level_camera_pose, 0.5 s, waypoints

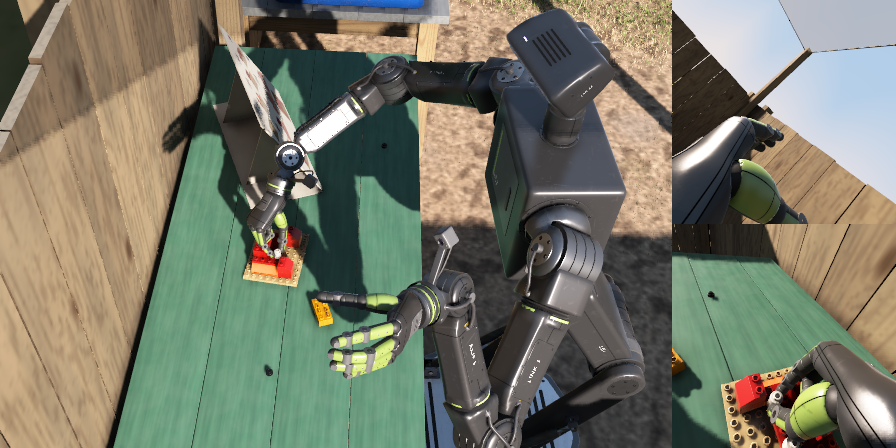R -117 1463 1231, 21 93 -29, -78 -2 -63, 3, tips 17 33 124, 16 58 125, 6 45 63, -10 43 56, -22 42 51. L 9 890 629, -98 -16 -11, -16 35 92, 96, tips 15 12 123, 21 -106 124, 4 -106 125, -13 -107 122, -28 -104 102. Base. Camera 1512, 1 74 67, 100 -2 0
R471866558521593471422498437003t500500500i500500500m500500500r500500500l500500500 L502722407402484489484535592096t500500500i500500500m500500500r500500500l500500500 B500500500

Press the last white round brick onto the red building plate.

R471867558521595476422501437000t500516495i503484493m500500501 L502723407
